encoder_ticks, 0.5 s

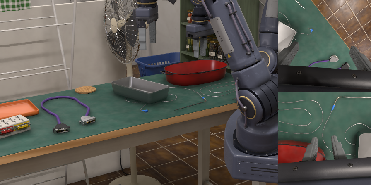R joints 22 -6 12 112 -20 71 28, 325 -328 169, 0 0 -100, 53 85 0, 28. L joints -40 34 -1 66 -15 94 39, 446 -12 276, 0 0 -100, 0 100 0, 110. Torso joints 424. Camera 20 1460 596, 29 -91 -31, -96 -29 -3
2297,1985,2181,3322,1821,2854,2366,28,1597,2431,2036,2794,1878,3113,2496,110,424

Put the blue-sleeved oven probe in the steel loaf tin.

2293,2030,2225,3521,1767,2646,2800,24,1597,2430,2036,2795,1878,3112,2496,110,424
